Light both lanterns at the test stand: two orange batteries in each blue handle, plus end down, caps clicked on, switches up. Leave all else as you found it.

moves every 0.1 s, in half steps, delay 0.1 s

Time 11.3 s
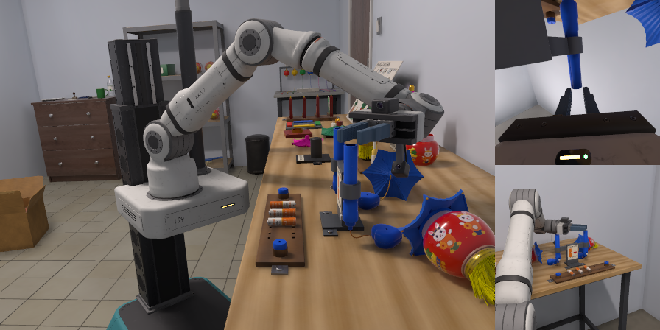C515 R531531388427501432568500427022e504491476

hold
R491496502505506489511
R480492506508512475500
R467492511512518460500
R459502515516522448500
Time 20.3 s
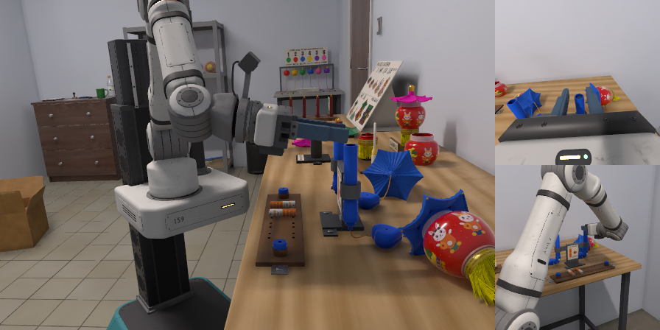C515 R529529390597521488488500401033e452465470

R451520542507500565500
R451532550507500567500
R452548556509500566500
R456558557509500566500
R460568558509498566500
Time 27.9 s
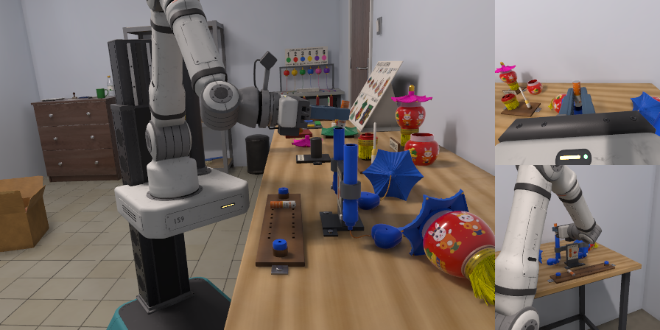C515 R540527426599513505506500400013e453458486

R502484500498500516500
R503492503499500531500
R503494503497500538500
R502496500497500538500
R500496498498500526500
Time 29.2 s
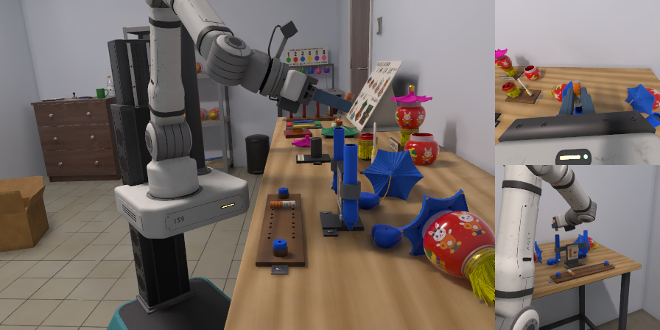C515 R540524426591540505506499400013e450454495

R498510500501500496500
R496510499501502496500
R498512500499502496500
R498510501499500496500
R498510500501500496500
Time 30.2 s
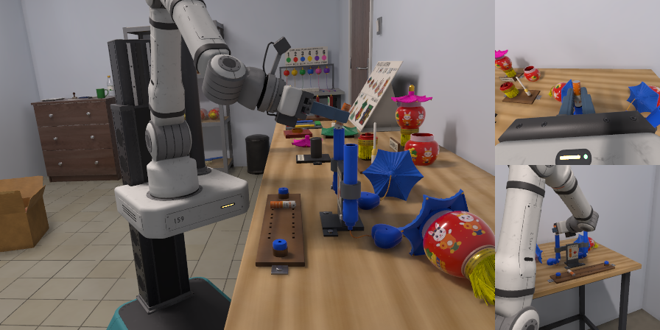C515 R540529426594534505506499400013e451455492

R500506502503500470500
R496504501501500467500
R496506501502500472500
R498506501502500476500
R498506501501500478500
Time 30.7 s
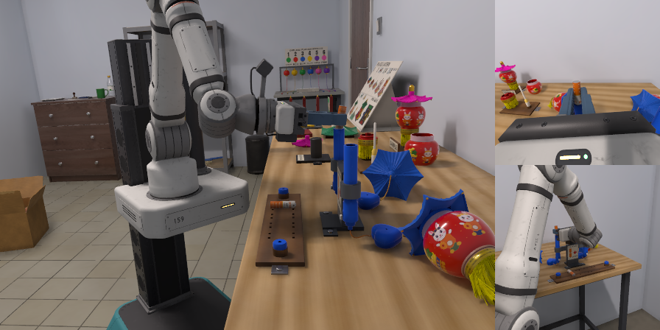C515 R539530426600509505505500400013e453459484

R496504501501500480500
R496502499502500484500
R496500499500500490500
hold
hold
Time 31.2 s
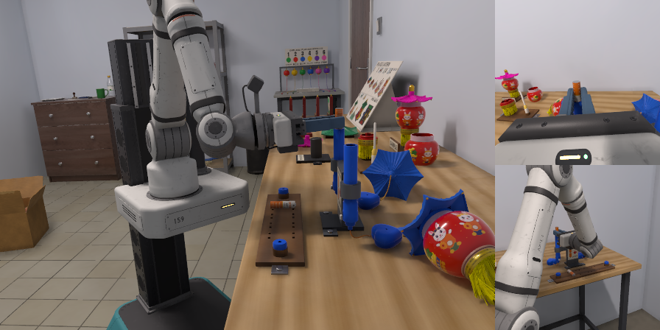C515 R538531426600495505505499400013e456462478

R498498500500500500510
R498500500500500500509
hold
hold
hold
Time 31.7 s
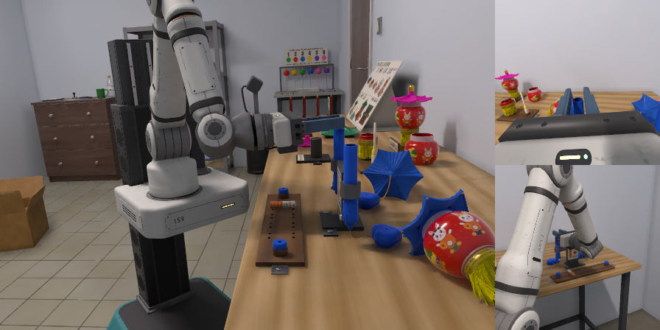C515 R538531426600495505505499400022e456462478

hold
hold
hold
hold
R493496503501500513511
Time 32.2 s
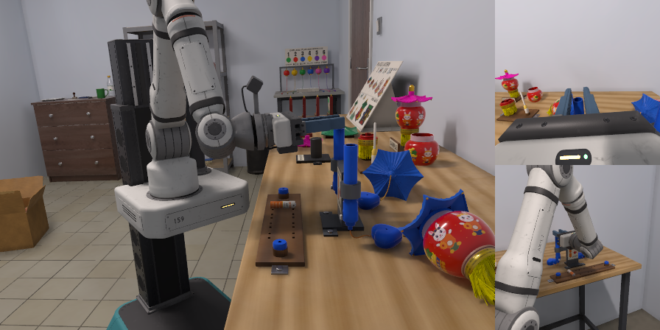C515 R538531426600495505505499400022e456462478

R483492504502500527500
R468492505502502544500
R458502504502504554500
R452514503502506560500
R448524502502506562500
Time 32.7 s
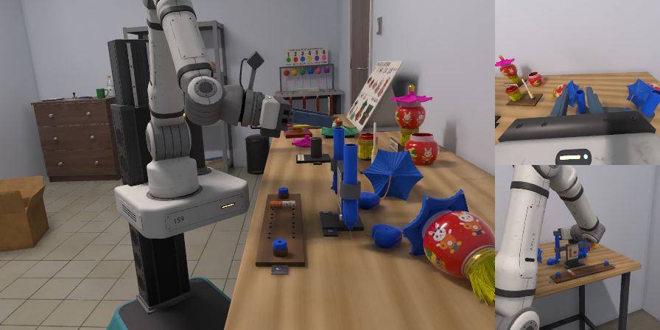C515 R531530427596527503502502400033e449456490

R447536500501506564500
R447544500501504564500
R449552500502504562500
R451558501502504562500
R455564500501506564500
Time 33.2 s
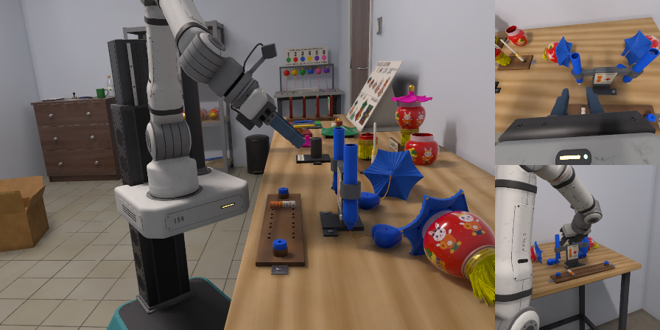C515 R517541427568573500496503400033e445452501

R459566499503506564500
R467568499504506563500
R471566499502504562500
R482556500502504554500
R490544500502504544500
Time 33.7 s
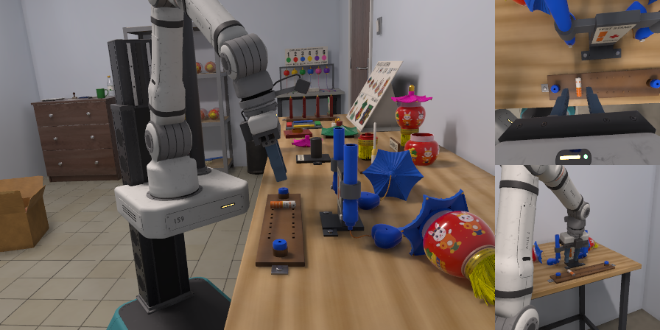C515 R508558427521598499490501401033e452454497

R494530499501504531500
R498518500499502520500
R498508500500500510500
hold
R500500502
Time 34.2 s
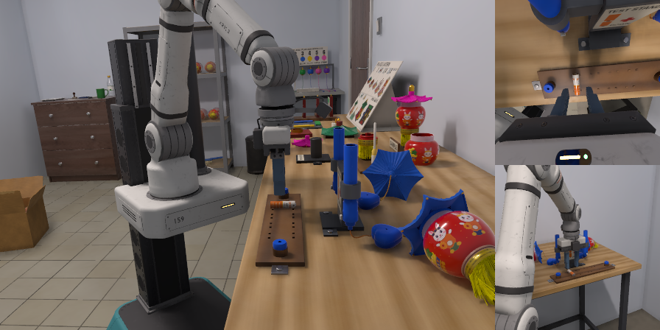C515 R508563426500600499488500401033e459457491

hold
hold
hold
R501520502
R503538503501500502500
R501542502
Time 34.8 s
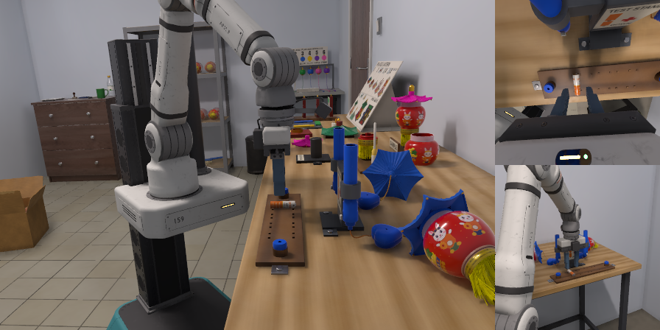C515 R508564427501600499488500401033e460458491

R500532500
R500518500
R500508500
hold
R500498500500500500467
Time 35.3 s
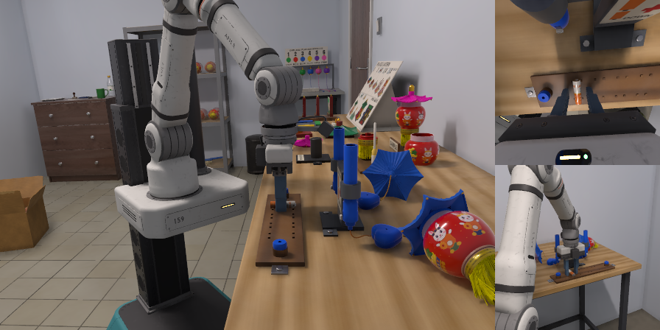C515 R508572427499600500488500401033e463460487

R500500500
hold
hold
R500500500
hold
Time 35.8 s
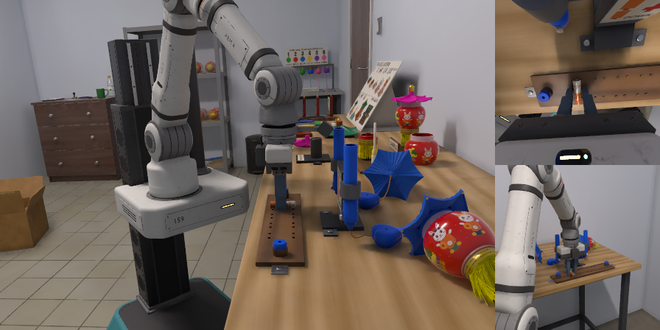C515 R508572427499600500488500401015e463460487

hold
hold
R500476500498496501500
R502448500492488506500
R504416499481470518500
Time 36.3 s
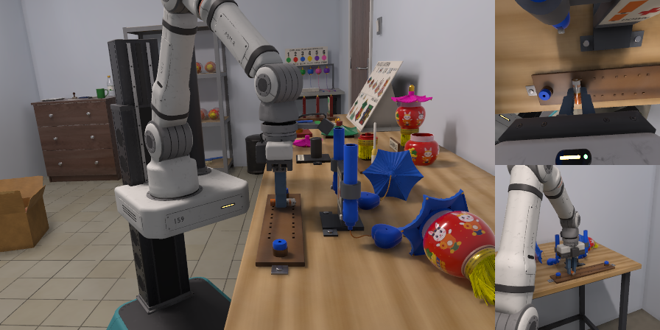C515 R508569427499600499490499401013e462459488

R509400496475456529500
R516396493472448532500
R518402492469446534500
R523412491469446534500
R529422490469446534500
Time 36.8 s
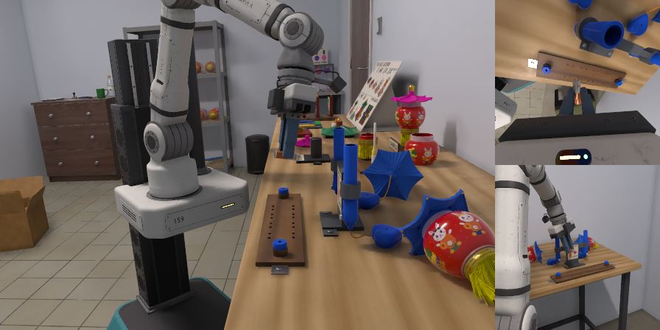C515 R511544426480594471533479408013e460455500

R533432489470446532500
R535440490468446532500
R537448490468448532500
R540458489469448534500
R544468490469446534500
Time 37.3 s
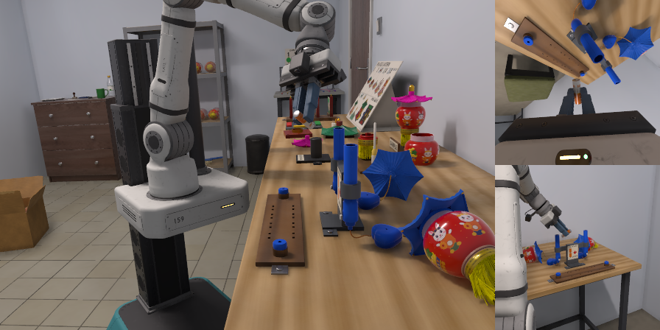C515 R520528423477574437577474441013e459454506

R545476490470446532500
R545484492470446532500
R543492492470448532500
R539500493473454527500
R530504495481464520500
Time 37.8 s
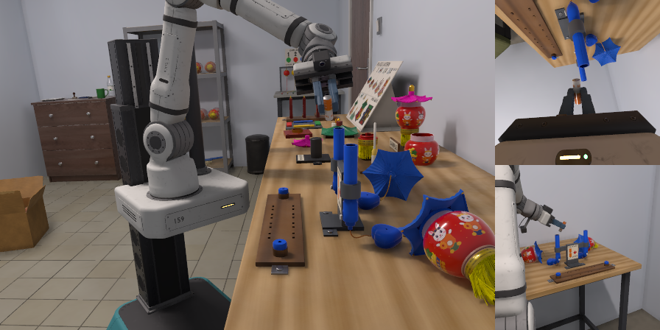C515 R532524421494549413599491489013e460454509

R521504497487476513500
R513502499492486508500
hold
R500500500500498502500
hold
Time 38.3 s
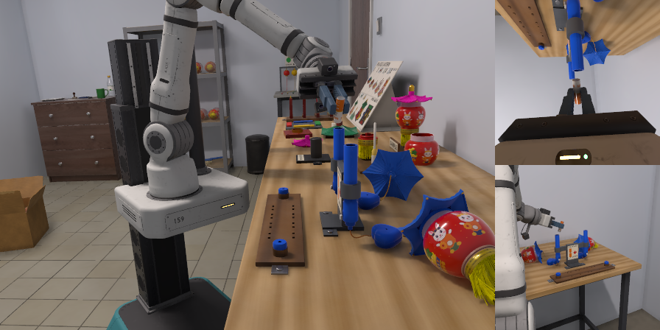C515 R536524420504541409600500505013e461454509

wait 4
R501502502
R503504505
R503508507
R503508507
R503508505
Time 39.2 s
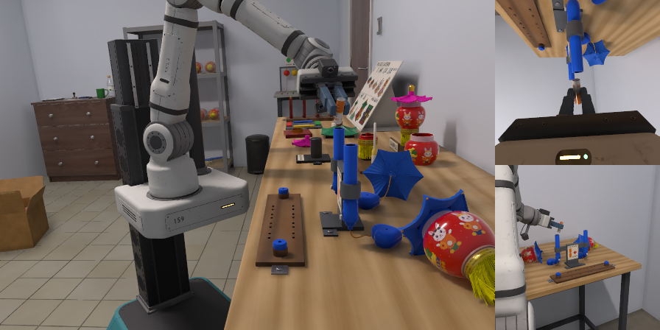C515 R536525421504541409600501505013e461454509

R505508505
R503510507
R503510505
R501510502
R500508500492500500500
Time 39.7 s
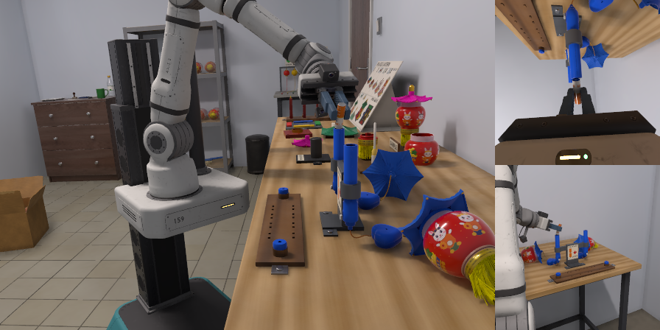C515 R537528423504541409600501505013e463454509

R498506500480500499500
R500504500471500499500
R500504500469500499500
R500502500469500499500
R500504500474500498500
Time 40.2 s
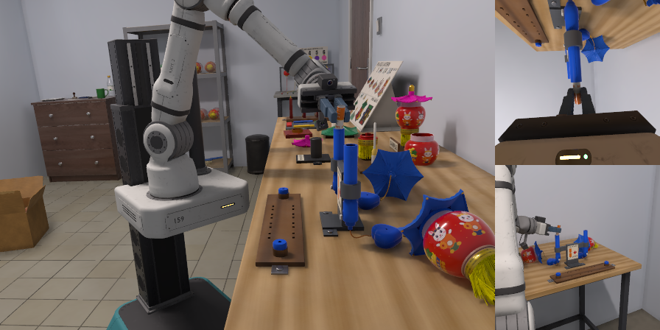C515 R537529423504525403600501505013e467456508

R500504500476500498500
R500506502478500499500
R500508502482500500500
R500508502486500499500
R500506502490500500500
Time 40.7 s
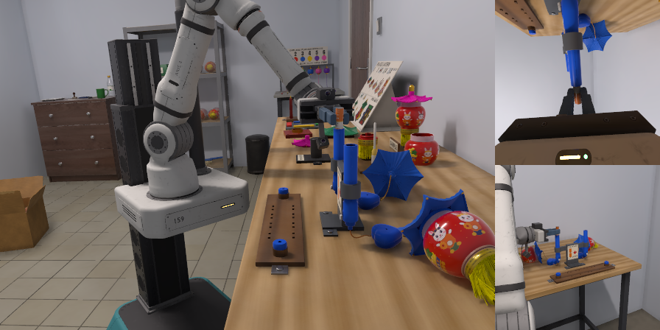C515 R537530425505505400600501505013e475459506

hold
R500500500498500500500
hold
R500500500500500500510
R500500500500500500509
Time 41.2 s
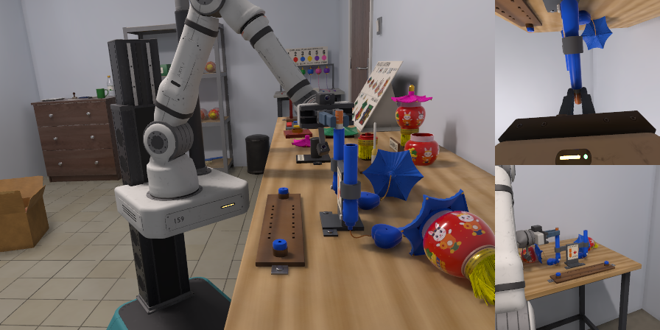C515 R537531425505500400600501505013e478460505

hold
hold
hold
hold
R494496501508508494518
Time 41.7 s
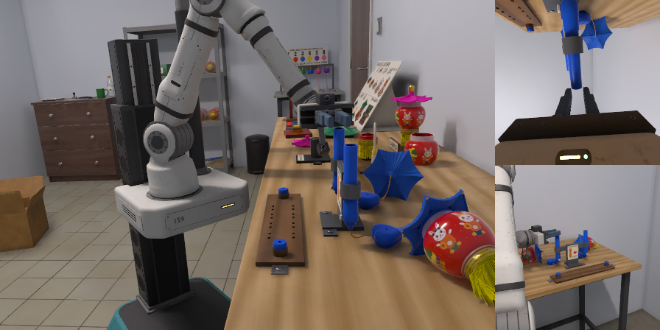C515 R537531425505500400600501505022e478460505

R485492503514518483500
R476492507523528472500
R467496511531534466500
R462502514535540463500
R461508518536540461500
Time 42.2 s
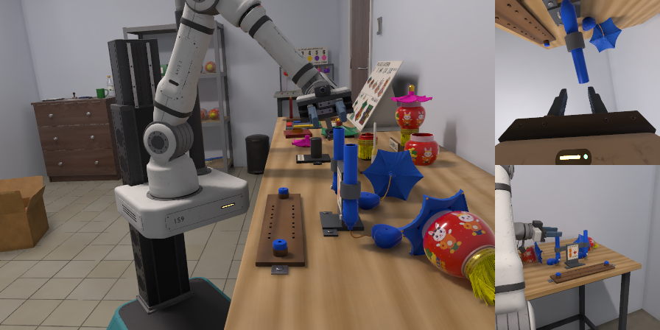C515 R531530426486519403597481482040e474458507

R462518520536540461500
R460524521535540463500
R462530524535542463500
R463534524536542461500
R465540525536540461500
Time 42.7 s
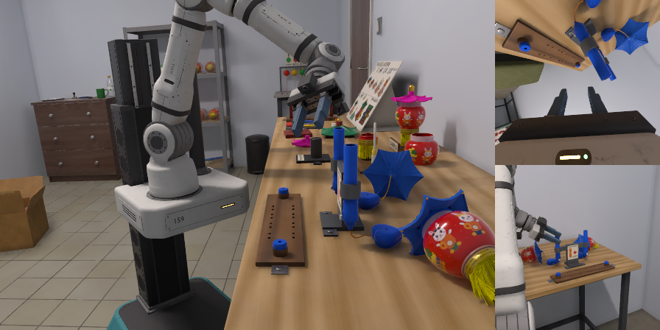C515 R521536432467556424573464442040e468456508

R467542525536540461500
R470546524535540463500
R472548524535540463500
R475552521536540461500
R479550520536540461500
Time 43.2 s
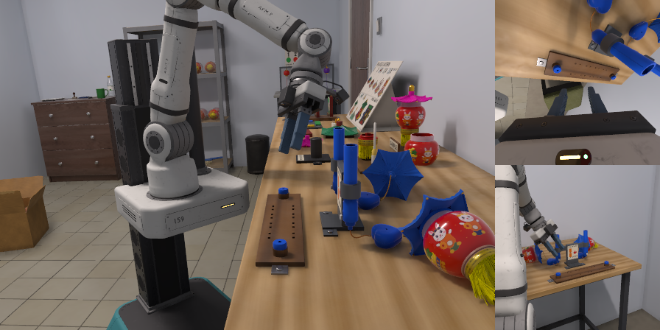C515 R514547438470586458534469411040e461454506

R484550517536540461500
R490548516535540463500
R493542511530534468500
R499532506525528473500
R501522504517518481500
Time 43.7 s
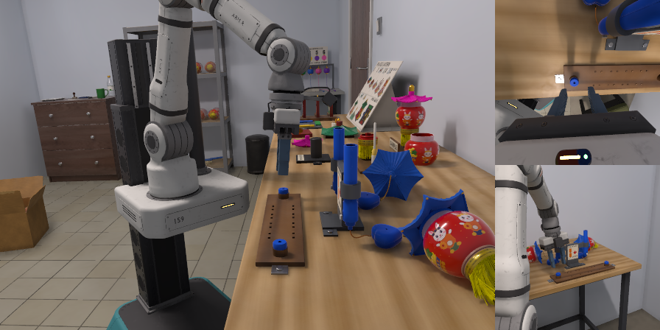C515 R510559441492599492496492400040e457454502

R502514500511512488500
R500506502506506493500
R500502500
hold
hold
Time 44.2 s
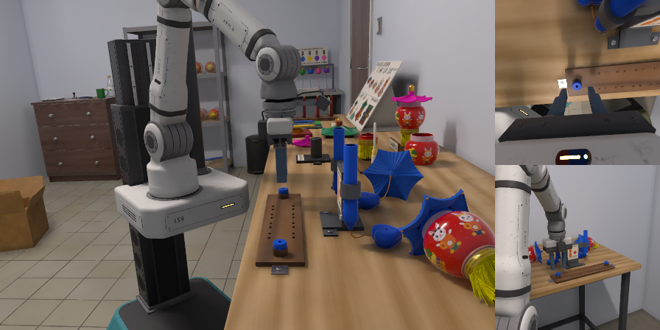C515 R511562442500600500487500401040e457454500

R501516502
R501532502
R501536502
R500528502
R500514502
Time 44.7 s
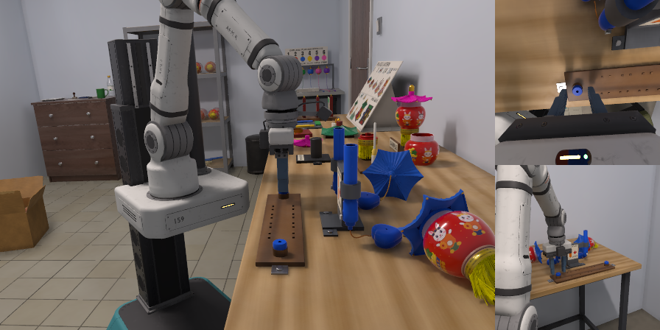C515 R511567442500600500488500401040e459455498

hold
hold
R500500500502500500460
R500502500
hold
hold
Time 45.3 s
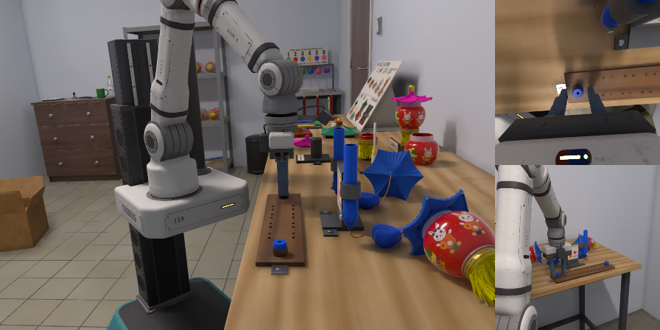C515 R511569442500600500488500401034e460456497

hold
hold
hold
hold
R500480500
R502456499499500498500
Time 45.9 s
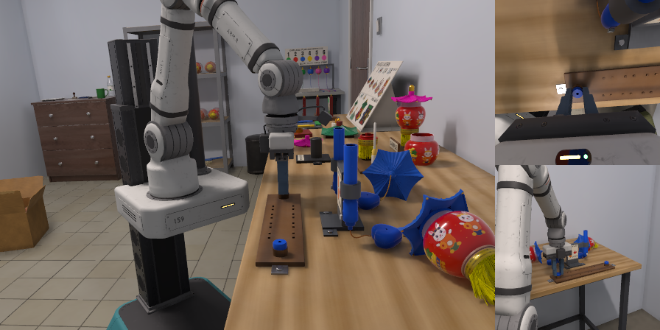C515 R511569442500600500488500401020e460456497

R505424495499500496500
R508406492500500492500
R514396485498500489500
R522398478498500489500
R534402469499500487500
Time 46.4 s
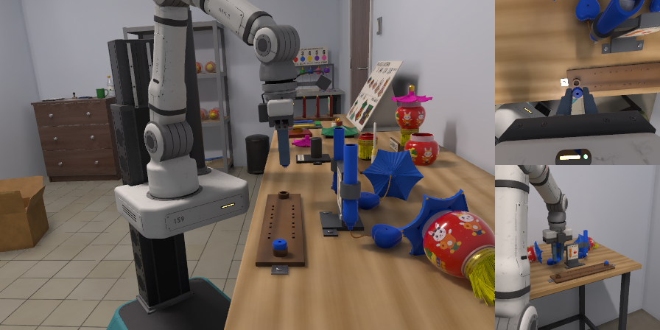C515 R513550440505600499488500401020e453453503

R546412460499500485500
R562428453498500481500
R573450449496500481500
R574476456496500481500
R567496470498500483500
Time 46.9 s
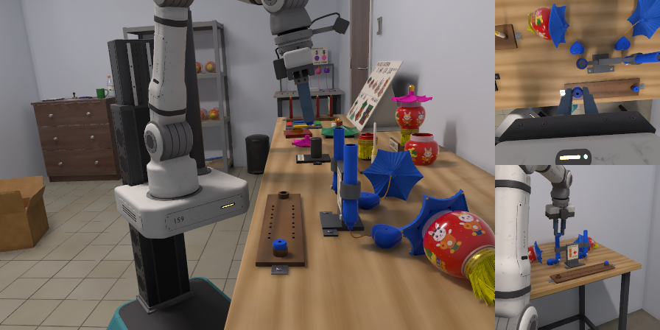C515 R526529430518598498488500401020e455454500

R547506484
R529506492499500494500
hold
hold
hold
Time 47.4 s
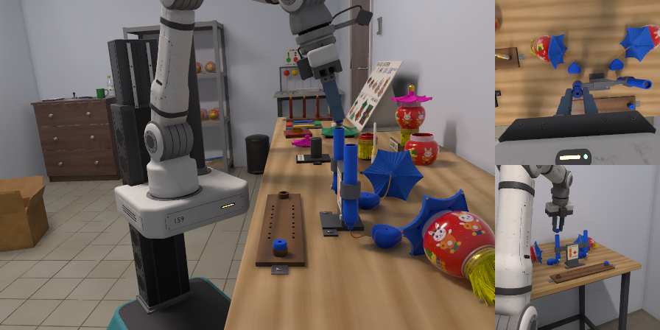C515 R536529426527596497488500401020e460456496

R500500500
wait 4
R500502500
R500508502
R501512502
R501512502
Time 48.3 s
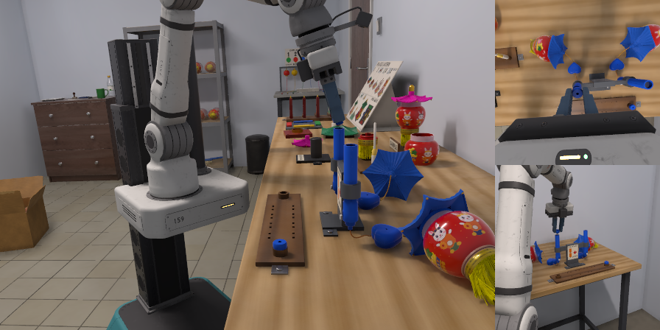C515 R536530426527596497488500401020e460456496

R500510502
R500510502
R498508500500502508500
R496504499502502519500
R498504500503500530500
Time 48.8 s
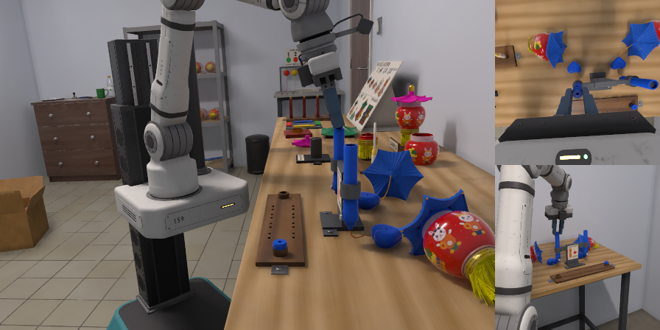C515 R536533426524597497487500401020e460456495

R498504500504500534500
R500506500503500530500
R500508500503500521500
R500510500501500513500
R502516499
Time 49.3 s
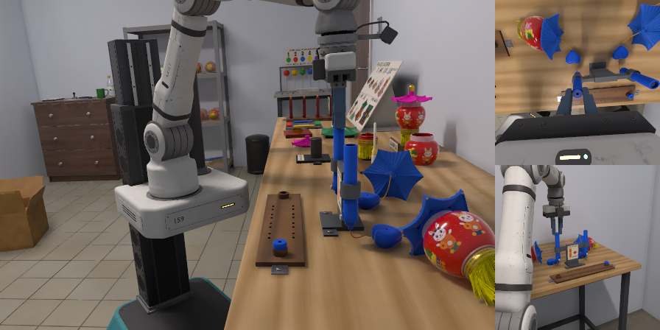C515 R536533426501600500487500401020e469461490

R502520500
R500524500
R502502499
hold
R500498498
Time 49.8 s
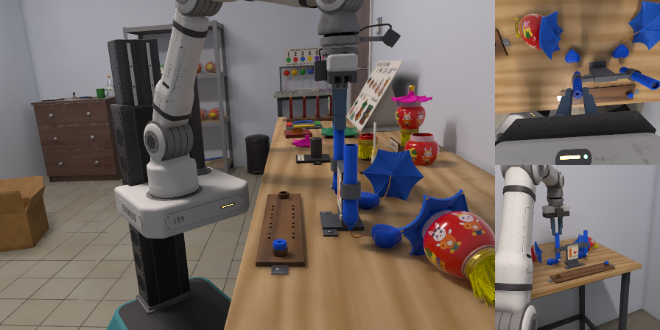C515 R537534426499600500487500401020e470461490

hold
hold
hold
R500496500
R500494500
hold
hold
R500500500
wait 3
R500500500500500500514
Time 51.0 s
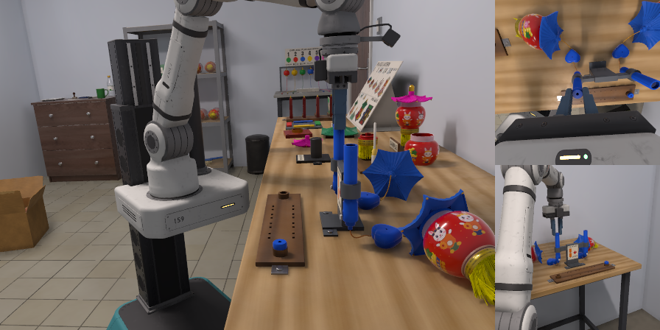C515 R537534426500600499487499401020e470461490

hold
hold
hold
hold
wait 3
R483484494502500500506
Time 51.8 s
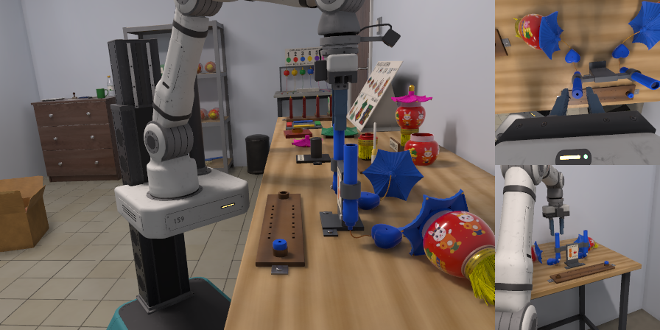C515 R537534426500600499487499401034e470461490

R465470484
R442472458500498498500
R431490435
R429512416
R434524413
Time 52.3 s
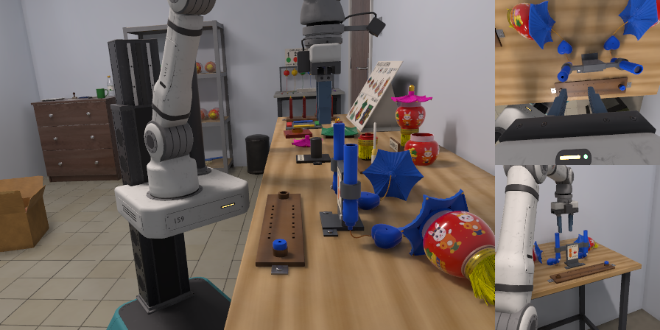C515 R526530418500600500488500401040e466460488

R441536412
R444544413
R450552414500500500500
R454560417
R458570424
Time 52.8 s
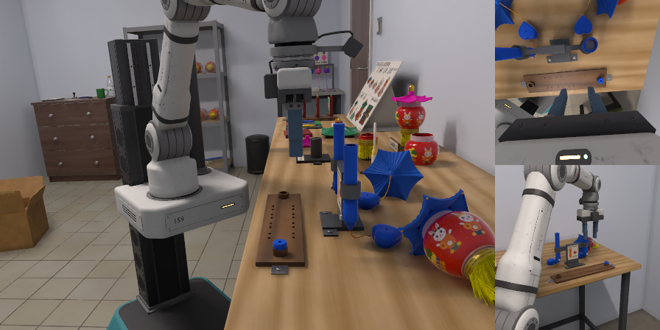C515 R511539396500600501488501401040e464466475

R465578432
R477574449
R487566466
R495546485
R499532496
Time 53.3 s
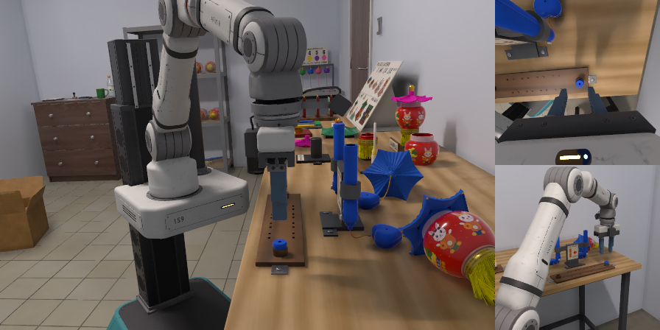C515 R503557380500600501488501401040e465475461

R500516500
hold
hold
R500500500
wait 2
R498514500
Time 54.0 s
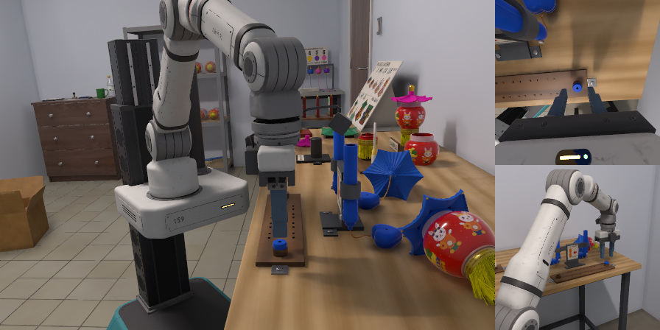C515 R503562379500600500488500401040e466476460

R498528501
R498534501
R500526502500500500460
R500516500
hold
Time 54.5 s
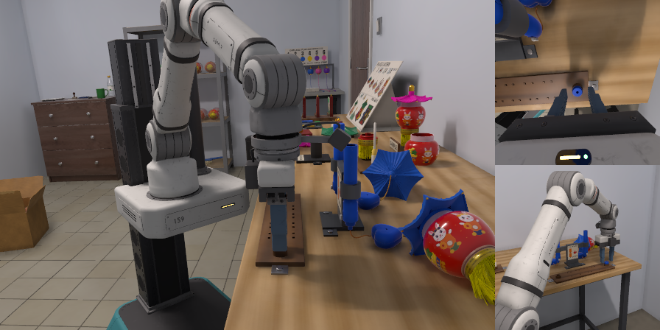C515 R503568380500600500488500401040e466477459

hold
hold
R500500500
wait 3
R500480500
R501456502499500498500
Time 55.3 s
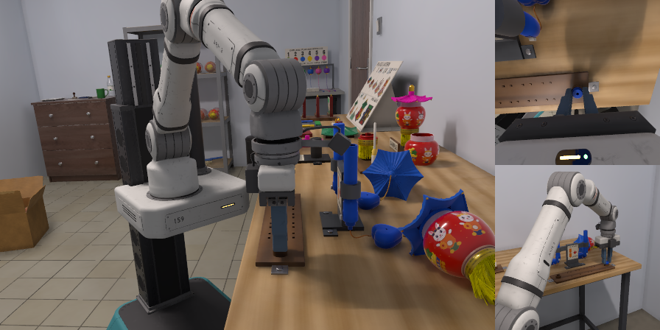C515 R503569380500600500488500401020e466478458

R505424503499500494500
R509404506500500492500
R516396510500500490500
R527396515498500489500
R541402520499500487500
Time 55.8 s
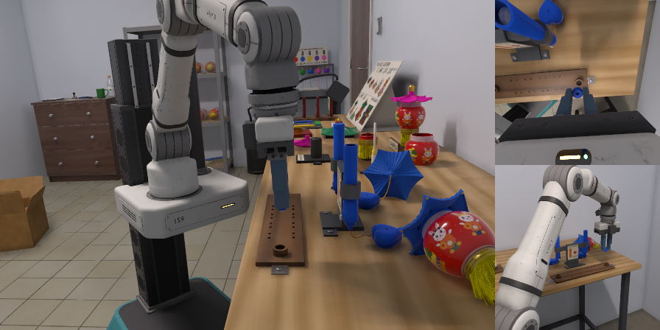C515 R505550381506600500488500401020e464472464

R554410525497500485500
R572428527498500481500
R584446528498500481500
R584474520498500481500
R571494513498500483500
